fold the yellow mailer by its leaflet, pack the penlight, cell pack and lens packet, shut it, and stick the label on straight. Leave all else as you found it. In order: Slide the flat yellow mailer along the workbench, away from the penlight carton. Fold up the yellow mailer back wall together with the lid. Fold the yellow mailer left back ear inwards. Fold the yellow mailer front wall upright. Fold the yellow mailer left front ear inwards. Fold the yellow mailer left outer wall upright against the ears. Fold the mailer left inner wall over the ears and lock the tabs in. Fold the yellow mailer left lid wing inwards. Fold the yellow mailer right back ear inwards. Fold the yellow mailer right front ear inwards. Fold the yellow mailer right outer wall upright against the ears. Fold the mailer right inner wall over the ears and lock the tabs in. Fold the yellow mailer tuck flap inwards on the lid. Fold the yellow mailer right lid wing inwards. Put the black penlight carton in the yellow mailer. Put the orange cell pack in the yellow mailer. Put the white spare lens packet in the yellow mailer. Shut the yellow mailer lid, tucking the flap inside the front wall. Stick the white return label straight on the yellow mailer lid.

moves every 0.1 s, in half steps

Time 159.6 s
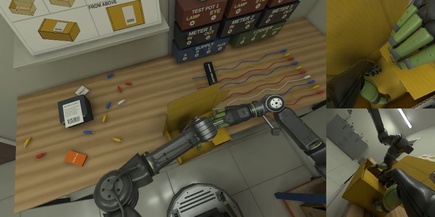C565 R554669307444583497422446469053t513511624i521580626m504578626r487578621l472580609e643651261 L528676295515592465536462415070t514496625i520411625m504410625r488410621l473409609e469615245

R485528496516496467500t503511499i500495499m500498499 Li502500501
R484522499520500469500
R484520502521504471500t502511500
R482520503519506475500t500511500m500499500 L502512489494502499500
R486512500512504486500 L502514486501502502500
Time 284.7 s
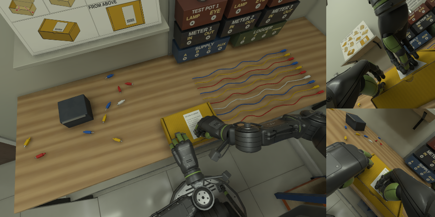C565 R535664296491599494442500582000t515554620i526552624m503550624r488551621l472553609e625637297 L513663292476570567525571434007t515462623i524440626m506439626r490460566l479461559e466654202

R503500542 Lt500530504
R487498548 Lt500531504
R483498552t495489503 Lt501531503
R483498552 Lt501532503
R481500550e491486511 Lt501532502
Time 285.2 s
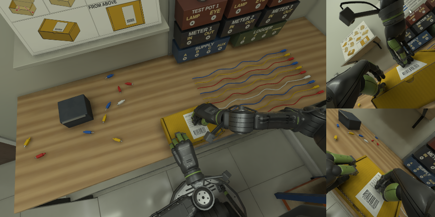C565 R532664310492599494442500581000t515553619i526552624m503549624r488551621l472553609e625634299 L513663292476570567525572435009t515463624i524440626m506439626r490460566l479461559e466654202

R481500550 Lt501533502
R483500549m499505502
R490500531
hold
hold
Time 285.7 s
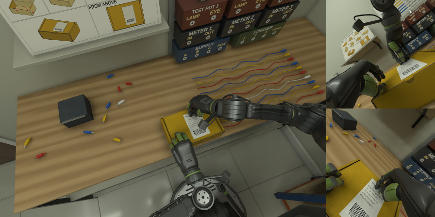C565 R529664318492599494442500581000t515552619i526552624m503549623r488551621l472553609e623632301 L512663293476570567525572435009t515464623i524440626m506439626r490460566l479461559e466654202

hold
R502488499t495488504i500503501m499507503r500503501l500502500 L500496497t502545499i500487500m500487500
R504472499t495476505i501511502m499515504r499512502l499511501 L498472497t502548498i500484500m500484500
R528446505t495465504i500523501m499524503r500517501l499520501 L485458496t502542497
R558430506t499471501i499522500m500518500r500520500l500520500 L469456490t502528496
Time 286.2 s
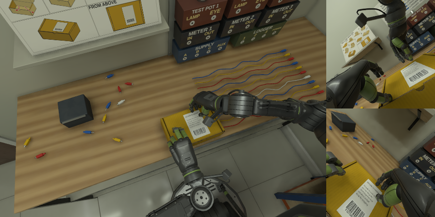C565 R533656319492599494442500582029t510525624i527569626m502568627r487565623l471568610e624630302 L510655292476571566525570433063t519503624i524424626m506424626r490460566l479461559e464652203

R583438495t501483500i498515499m501514499r501512499 L453458489t498512497
R593454483498500501500t502494500i498506500m501507499r500510499l501508499e587470492 L444464490t499489501
R598462479t502499500i498501500 L435472492t498478503
R598464479t502501500i498500500 L431478492t499478502
R598466479t502501500i498499500 L429482494t498486501
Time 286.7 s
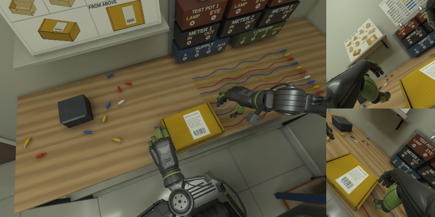C565 R559644315491599494442499582048t513515624i523578625m503578626r488578622l472579609e648621299 L493648290476571566524570433049t517488625i524424626m506423626r490460566l479461559e452640195

R598464479 L429482494t498493500
R598464479t501501500i499499500 L429480494
R592466481t501501500m501499499 L435482495
R557478487i499500500 L460488496
Rt501501500i499499500
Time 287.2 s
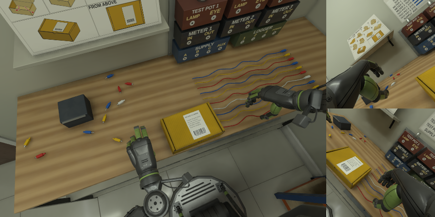C565 R580636311491599494442499581046t514516624i522577625m504577625r488578622l472579609e672608286 L478644289476571566524571433045t515484625i524424626m506423626r490460566l479461559e443625185

R500500500
L500500500
hold
hold
hold
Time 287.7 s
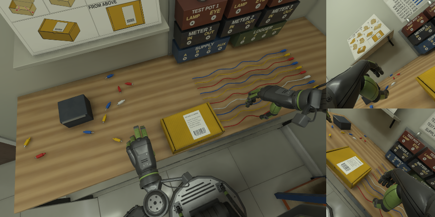C565 R580637311491599494442500581045t514516624i521576625m504577625r488578622l472579609e672608286 L478644289476571566524570433045t515484625i524424626m506423626r490460566l479461559e443625185

hold
hold
hold
hold
hold
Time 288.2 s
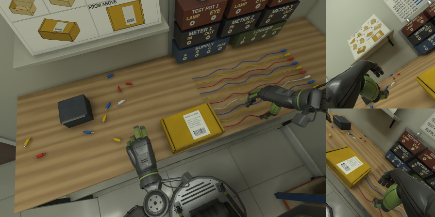C565 R580637311491599494442500581045t514516624i521576625m504577625r488578622l472579609e672608286 L478644289476571566524570433045t515484625i524424626m506423626r490460566l479461559e443625185

hold
hold
hold
hold
hold
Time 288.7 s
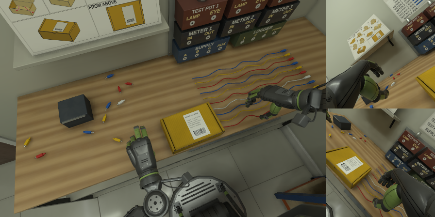C565 R580637311491599494442500581045t514516624i521576625m504577625r488578622l472579609e672608286 L478644289476571566524570433045t515484625i524424626m506423626r490460566l479461559e443625185

done
